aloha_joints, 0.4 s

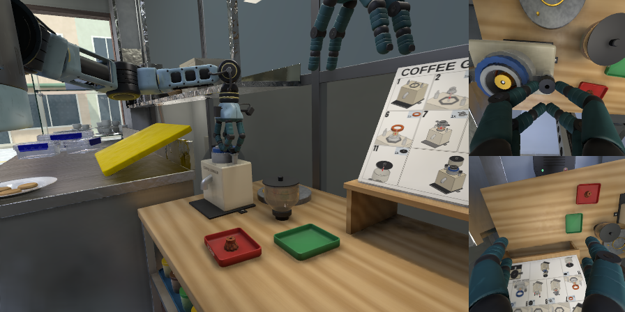R joints 98 12 -74 57 -93 109 136, 564 -78 389, 0 0 -100, 0 100 0, 112, tips 19 -66 131, 19 66 131, -19 66 131, -19 -66 131. L joints 70 55 -67 78 -100 97 -57, 522 364 205, -8 -2 -100, 21 -98 0, 21, tips 18 19 131, 19 -19 131, -19 -8 127, -19 6 127. Torso joints 739. Base. Camera 256 -387 324, 35 92 -18, 93 -36 -6
[1.217, 0.959, -1.174, 1.354, -1.742, 1.695, -1.002, 0.19, 0.018, 0.019, 0.131, 0.019, -0.019, 0.131, -0.019, -0.008, 0.127, -0.019, 0.006, 0.127, 1.715, 0.206, -1.296, 0.994, -1.619, 1.902, 2.370, 1.00, 0.019, -0.066, 0.131, 0.019, 0.066, 0.131, -0.019, 0.066, 0.131, -0.019, -0.066, 0.131, 0.739, 0.000, 0.000, 0.000]

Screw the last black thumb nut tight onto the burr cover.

[1.205, 0.956, -1.150, 1.354, -1.718, 1.633, 0.051, 0.26, 0.019, 0.023, 0.131, 0.019, -0.022, 0.131, -0.019, -0.015, 0.128, -0.019, 0.014, 0.128, 1.716, 0.206, -1.296, 0.993, -1.618, 1.903, 2.370, 1.00, 0.019, -0.066, 0.131, 0.019, 0.066, 0.131, -0.019, 0.066, 0.131, -0.019, -0.066, 0.131, 0.738, 0.000, 0.000, 0.000]
